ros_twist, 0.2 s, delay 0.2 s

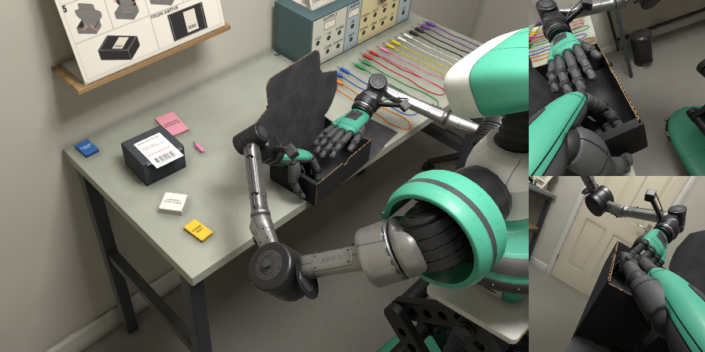R 466 -79 858, -21 47 -86, -4 87 48, 28, tips 51 105 74, 27 143 97, 5 154 102, -17 145 98, -40 123 85. L 446 83 878, -36 -3 -93, -5 100 -2, 32, tips 15 -24 124, 21 -70 125, 4 -73 125, -13 -71 122, -28 -71 109. Base. Camera -211 848 1862, 53 -50 -68, -69 -73 0

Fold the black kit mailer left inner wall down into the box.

right_twist: {linear: {x: 0.000, y: 0.000, z: 0.000}, angular: {x: 0.00, y: 0.00, z: 0.00}}
right_gripper: {position: 0.028}
right_thumb: {thumb_x: 0.000, thumb_y: 0.000, thumb_z: 0.000}
right_index: {index_x: 0.000, index_y: 0.000, index_z: 0.000}
right_middle: {middle_x: 0.000, middle_y: 0.000, middle_z: 0.000}
right_ring: {ring_x: 0.000, ring_y: 0.000, ring_z: 0.000}
right_little: {little_x: 0.000, little_y: 0.000, little_z: 0.000}
left_twist: {linear: {x: -0.001, y: 0.008, z: 0.004}, angular: {x: -0.07, y: 0.05, z: -0.01}}
left_gripper: {position: 0.027}
left_thumb: {thumb_x: 0.000, thumb_y: -0.015, thumb_z: 0.000}
left_index: {index_x: 0.000, index_y: -0.020, index_z: 0.001}
left_middle: {middle_x: 0.000, middle_y: 0.000, middle_z: 0.000}
left_ring: {ring_x: 0.000, ring_y: 0.000, ring_z: 0.000}
left_little: {little_x: 0.004, little_y: -0.011, little_z: 0.000}
cmd_vel: {linear: {x: 0.000, y: 0.000}, angular: {z: 0.00}}
